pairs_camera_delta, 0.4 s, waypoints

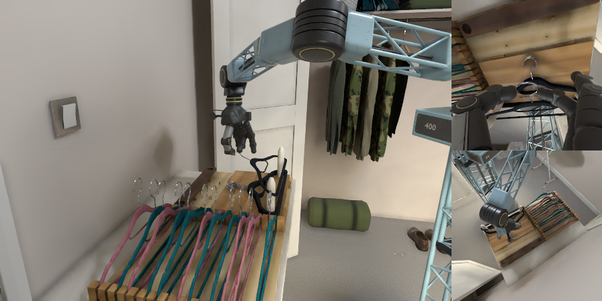R 38 8 1202, 4 98 17, 48 -17 86, 35, tips 0 -30 158, 30 95 177, 0 28 160, -30 94 176. Base. Camera 541, -1 -96 -30

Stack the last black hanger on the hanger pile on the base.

position x=-9 y=+86 z=+27 rotation rx=+0.3 ry=+0.0 rz=+0.4 grip=-14 thumb thumb_x=+0 thumb_y=+6 thumb_z=-3 index index_x=+0 index_y=+0 index_z=+0 middle middle_x=+0 middle_y=-9 middle_z=-4 ring ring_x=+0 ring_y=+0 ring_z=+0
